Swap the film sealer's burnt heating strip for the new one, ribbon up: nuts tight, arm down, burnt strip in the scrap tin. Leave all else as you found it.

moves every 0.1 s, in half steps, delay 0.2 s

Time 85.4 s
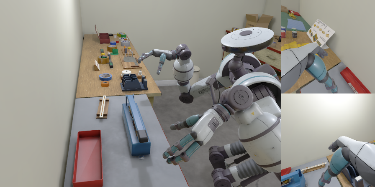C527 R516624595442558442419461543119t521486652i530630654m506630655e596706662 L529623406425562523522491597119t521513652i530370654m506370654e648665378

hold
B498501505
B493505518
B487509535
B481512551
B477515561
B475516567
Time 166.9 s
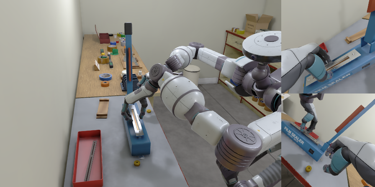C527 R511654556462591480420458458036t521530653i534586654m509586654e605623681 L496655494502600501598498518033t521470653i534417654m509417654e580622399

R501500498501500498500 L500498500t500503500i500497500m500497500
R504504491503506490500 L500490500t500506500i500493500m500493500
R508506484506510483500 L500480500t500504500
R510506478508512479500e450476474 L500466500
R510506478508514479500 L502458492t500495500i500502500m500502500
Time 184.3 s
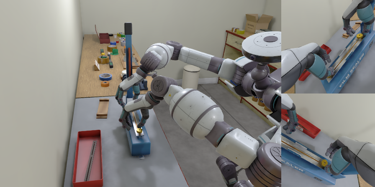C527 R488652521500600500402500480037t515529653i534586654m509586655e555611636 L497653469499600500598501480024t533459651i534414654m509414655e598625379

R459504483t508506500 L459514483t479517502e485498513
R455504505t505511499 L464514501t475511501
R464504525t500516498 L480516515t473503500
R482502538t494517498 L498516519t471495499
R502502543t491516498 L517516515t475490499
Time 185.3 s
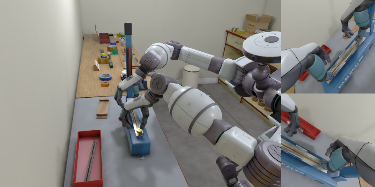C527 R487651520500600499402499481025t540541651i534586654m509586655e555610634 L498652471501600500598500481038t517473653i534414654m509414655e596624381

Rt478495499e504502506 Lt507499500
Rt487495500 L500498500t515503502
Rt503495502 Lt515504502
Rt512496502 Lt511502501
Rt513497502
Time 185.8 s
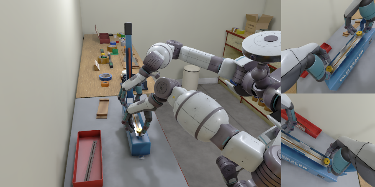C527 R491652521500600500402500480032t507533651i534586654m509586655e556609636 L501654467500600500598500480035t514469653i534414654m509414655e602624376

Lt501500500
R499500497 L499500497
Rt501500500
hold
hold
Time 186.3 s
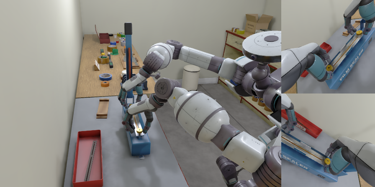C527 R491652520500600500402500480036t521530653i534586654m509586655e556609636 L501654466500600500598500480035t522470653i534414654m509414655e602625376

hold
R485500484 L480502491
R470500470 L462500482
R464502469 L453502487
R460502481 L453502500
R461502503t500506499 L463502522t502496500
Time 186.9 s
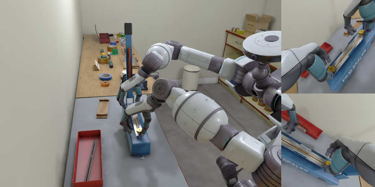C527 R489652517500600500402500480039t520526654i534586654m509586655e554609632 L498654464500600500598500480039t521473654i534414654m509414655e601625377

R465502523t499507499 L478500536t502497500e477492520
R480500537t497506499e513500524 L503498541t502498500
R498500541t494503499 L522498537t503500500
R519498535t493499500 L536498522t504503500
R533500524t495496500 L543500503t504507501
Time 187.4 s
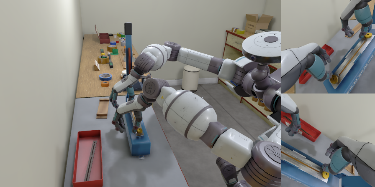C527 R480652518501600500402501480032t526534653i534586654m509586655e552610630 L490654468501600500598499480031t519466653i534414654m509414655e595624382

R539500503t497493501 L534500479t502511502
R536500484t499491502 L521500461t498514503
R524500467t502491502 L499502455t493515503
R509500458t505493501 L479506457t488515502
R486502460t507498501e484492473 L461510470t487508501
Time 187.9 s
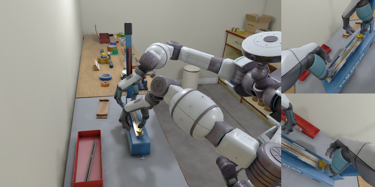C527 R486652523500600500402500480031t516535652i534586654m509586655e555610636 L497654470500600500598500480027t531461651i534414654m509414655e599625378

R468506469t507503500e485492471 L455512496t485496499e481496517
R460506492t506507500 L467506527t491491499
R464502516t503508499 L486498542t495491499
R480498533t501506499 L514496540t502492499
R494498539t496504499 L532498531t508495500
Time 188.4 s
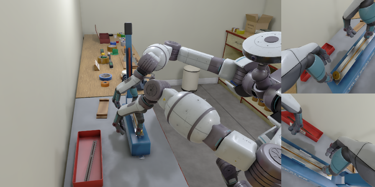C527 R483652514500600501402501480040t523526654i534586654m509586655e551609628 L490654465501600500598499480043t516478654i534414654m509414655e597624380

R511500536t494500500 L540500513t511501501
R527500531t493497501 L543502494t512509503
R538500514t494493501e517494526 L531502473t509516504
R543500494t496489502 L515502459t505523505
R544498481t499489502 L496506458t498528506
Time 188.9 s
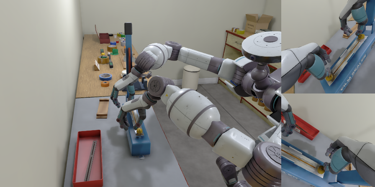C527 R481652522500600500402500480027t524538652i534586654m509586655e555611634 L495654470500600500598500479020t518454649i534414654m509414655e597625380

R539502479t502491502 L478512467t492531506
R522502486t503496501 L468514487t488535506
Rt502501500 L471514506t486535504e482498516
R500500500t502503499 L481500511t488531502e485490513
L497480505t494522500
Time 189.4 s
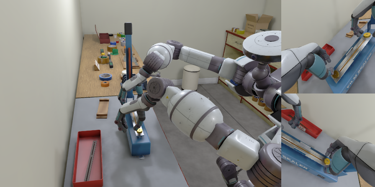C527 R491652520499600500402500480039t519526654i534586654m509586655e556610636 L492652464500600501598500480027t529462652i534414654m509414655e598625379

L540474504t499510499
L578490504t503490500
L566512501t505481500
L532524498t504482500
L504526500t503489499e508506493
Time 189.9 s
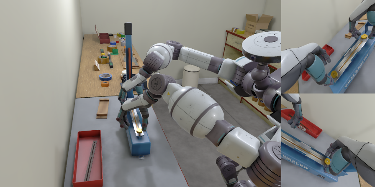C527 R491652520500600500402500480036t521529653i534586654m509586655e556610635 L498649466500600500598500480054t517489654i534414654m509414655e600623378

L496518500e504498497
hold
hold
hold
hold
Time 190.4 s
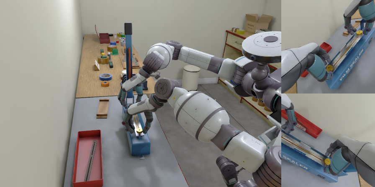C527 R491652520500600500402500480036t521529653i534586654m509586655e556610636 L501654466500600500598500480036t521470653i534414654m509414655e602624376

hold
hold
L501500503
R501500503
L499500502
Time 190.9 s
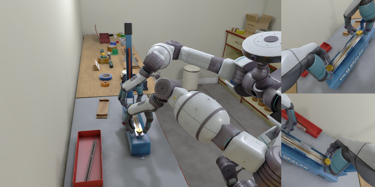C527 R491652520500600500402500480036t521529653i534586654m509586655e556610635 L501654466500600500598500480036t522470653i534414654m509414655e602624376

hold
hold
hold
R485500484 L482500491
R470500470e482494469 L461500484
R464502469e481496466 L453502487
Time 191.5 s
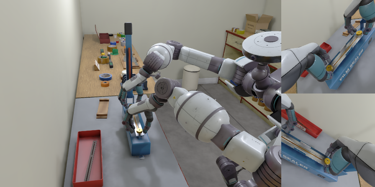C527 R491652521500600500402500480036t521529653i534586654m509586655e556610636 L501654466500600500598500480036t522470653i534414654m509414655e602624376

R463502480t500503500e487496476 L454502498t500495500
R462504500t500507500 L464502520t501493499
R465502517t499508499 L477500538t503493499
R476504531t497506499 L499504544t503496500
R486498538t494504499 L518500537t505499500
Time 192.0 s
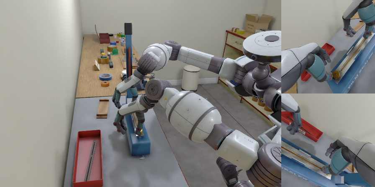C527 R484652514500600500402500480040t523525654i534586654m509586655e552609628 L492654463500600500598500480038t519473653i534414654m509414655e598624380

R495482529t494500500 L536500522t505502501
R505468513t496498500 L543500503
R540472499t500497500e510486516 L534502479t501507502
R576492494t501497500e517488524 L520502463t498509502e529504472
R563512497 L498502457t493511502e520500481
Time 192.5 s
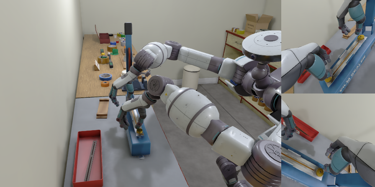C527 R480649521500600500402500480033t520533653i534586654m509586655e554609632 L495654472500600500598500480028t525463652i534414654m509414655e596624381

R531522499 L478502458t488511501e511500490
R505526498t501499500 L461508475t486504500e492502507
R495522497 L454512498t486494499e481500517
R494514499 L466510524t493491498
L486502540t498490499
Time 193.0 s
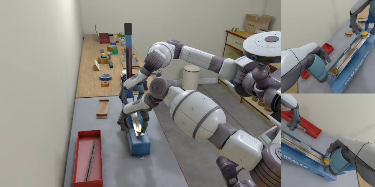C527 R492650520499600500402499480036t521530653i534586654m509586655e556609636 L495653464500600500598500480047t523481654i534414654m509414655e600624378

L511496541t502494499
L529496532t506496500
L544500523t508502501
L550502511t508507502
L544504481t506512503e532500471
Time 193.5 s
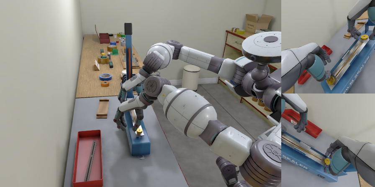C527 R491652521500600500402500480036t521530653i534586654m509586655e556609636 L492654471500600500598500480028t515463651i534414654m509414655e595624382

L530504452t502511502e542500463
L514500460t499504501
Lt498500500
hold
hold
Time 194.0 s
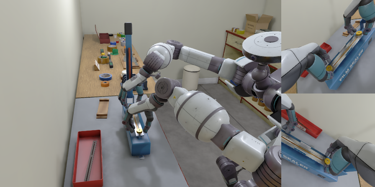C527 R491652520500600500402500480036t521529653i534586654m509586655e556609636 L501654466499600500598501480037t523472654i534414654m509414655e602624376

L500500500
hold
L502500496
R501500498
hold
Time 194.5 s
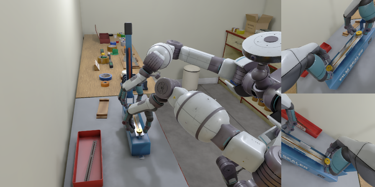C527 R491652521500600500402500480036t521529653i534586654m509586655e556609636 L501654466500600500598500480037t522471653i534414654m509414655e602624376

hold
hold
R504500500500484500500 L505502498500484500500
R508502502500468500500t500501500i500499500m500498500 L508502497500466500500t500498500i500501500m500502500
R507502503498462499500t500504500i500495500m500495500 L506502501500450500500t500494500i500504500m500505500
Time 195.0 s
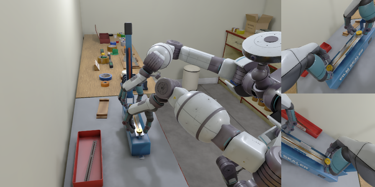C527 R491652520500600500402500479036t521529653i534586654m509586655e556609636 L502654466500600500598500481037t522471653i534414654m509414655e602624376

R503498504497464501500t500508500i500492500m500491500 L503500504500440500500t500491500i500508500m500508500e473480525
R500500500497464501500t500510500i500490500m500495500 L501502503499434497500t500489500i500510500m500505500
R500500500498466499500t500508500i500495500m500499500 L499502502499436497500t500496500i500505500m500505500
R500500500498478499500t500502500i500496500 L499500502498460499500t500496500i500499500m500505500
R501500498500498500500t500502501i500500499 L500500500497492501500t501492497i499504498m500504498
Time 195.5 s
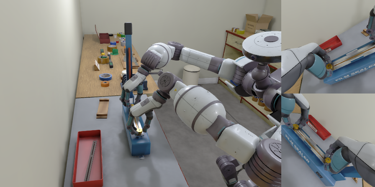C527 R493652521500600500415500447020t521538653i534577655m509580655e559613641 L503654466500600501595500532019t522461654i534422655m509421655e597621380

R503502499501536498500t501506498i499495498m499494498e487508485 L501500498498534499500t502482494i498508497m500506496e520502481
R501502498501572498500t501512496i499492498m499492497 L501500498500570500500t502485495i499508498m500504497
R501502498502590501500t501513495i498491498m499491497 L499498497501586503500t501485495i499509498m500505498e547520456
R501500498502594501500t501511496i499492498 L500496496501590503500t501486496i499509498
R502500501503592499500t501505499i499498499m500498499e460474426 L499496497502588501500t500494498i499503499m500502499e533508473
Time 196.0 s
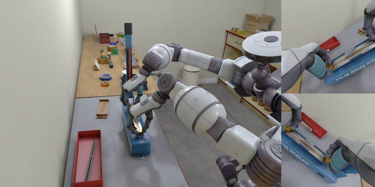C527 R493652520501600499404500473015t521542652i534575654m509578654e557615639 L503655466500600500599500510015t523459653i534422654m509425653e598622379

R502500501503588499500t500499500i500501499m500501500 L498496499502584501500t499501500i499500500m500500499
R502498501504568500500m500502500 L500496500504564502500t499501500i499499500m500499500e511508492
R501500503504534500500t500499500i500501500 L500498500504532502500t499501500m500499500
R501498503504492502500t500498500m500501500 L501498503502492501500t499501500i500499499m500498500
R502498505502450501500t500497500i499502500m500503500e521504545 L501498503501452498500t499502500i500498499m500497500e489522508
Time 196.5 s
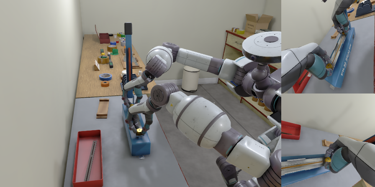C527 R493652520500600499408501540017t522541652i534578654m508580654e548610622 L503655465500600499585500447017t523460653i534420655m509424653e605625374

R501498503500422500500t500495500i499504500m500504500 L501498503499426497500t499505500i500496499m500495500e479524516
R499500502498408499500i499504500 L501502503499412497500t500504500m500497500
R499500502497404501500t500500501i500501500m501497500e542524575 L499500502498408499500t499498501i500501501m500500502
R499500502496406500500t500503501i500501500m501494500 L499502502498410499500i500506501m500502501
R499498502496416500500m500495500e530512548 L501500503497418501500t500495500i500509501m500503501
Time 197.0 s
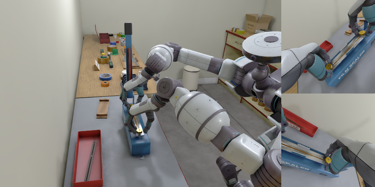C527 R493652520500600501401501487027t521536652i533583654m508584654e553612632 L503654466501600501600499497027t522465653i533416654m509420653e602628376

R499500502496448500500t500504500m499500500 L501502503497448501500t500496500i500505500m500505500
R501498498497486501500t500502499i500499500m500499499 L500500500498488499500t500495499i500502499m500501500
R502498496498534499500t501509497i500495499m500495498e490516489 L502500496498534499500t502485495i499505497m500504497
R502498496500572500500t501512496i499493498m500493497 L502500496497570501500t502482494i499507497m500505497
R502502496500592500500t501513496i499494498m500492497 L500498496499588502500t502481494i499508498m500507497e547518456
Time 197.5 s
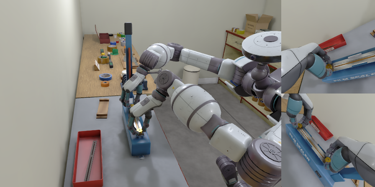C527 R492652521500600501416500446020t522540653i533582654m509580654e559615641 L503654466500600501592500538017t521460654i534422655m509423654e593624383

R500500496502596501500t501510497i499496499m500494498 L497496496502594501500t501485495m500506498
R499498497503594499500t501503499i500499500m500498500 L497496496504592502500t500495498i499503499m500502499e533506473
R498500499504590500500t500499500i500501500m500501500e461466415 L496496498504586502500t500501500i499500500m500500499
R500500500504564502500t500499500 L498496499503560504500t500501500i500499500m500499500
R502498501504528502500t500499500i500501500m500502500e490480471 L498496499504526502500t499501500i500499500m500499500
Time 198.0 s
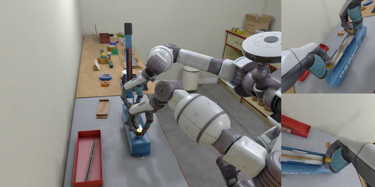C527 R493652520501600498403501525016t521542652i533579654m509579654e551613628 L503655465501600499592499461015t523459653i534421654m509424654e603628375

R501500503502482501500i500501500 L501500503501482498500t499501500m500498500e497506501
R499500502500440500500t501498500i500502500m500502500e524506551 L501500503501442498500t499502500i500498499m500497500e490524506
R500504504500416500500 L501504503500420500500t499506500i500495499m500495500
R499496502498406499500e541518577 L499500502498410499500t499506500i499494500m500496501
R502500501498404499500t500500501i500499501m500497500 L501500503498406499500t499496500i500504501m500503501
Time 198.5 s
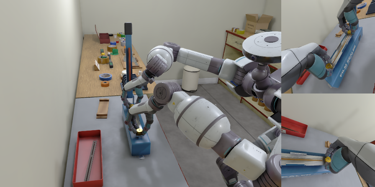C527 R493653520500600500401500517022t521540652i534582654m509582654e550610625 L503655466500600501595500468021t522462653i534419654m509421653e603631375

R499498502497404501500i500495501e536518559 L501500503498408499500t500495500i500510501m500503501
R496500503496422500500t500501501i500492500m500501500e529500542 L499500502498426499500t500495500i500510500m500504500
R497498501496460500500t500503500i500495500m500502500 L498500499496462500500t500497500i500502499m500505500
R501500498497504501500t500499500i500499500m500500501 L501500498496504500500t501492498i499504498m500503499
R504498497498546499500t500506498i499497499m500495499e493482486 L501500498498546499500t502483494i498507497m500506497
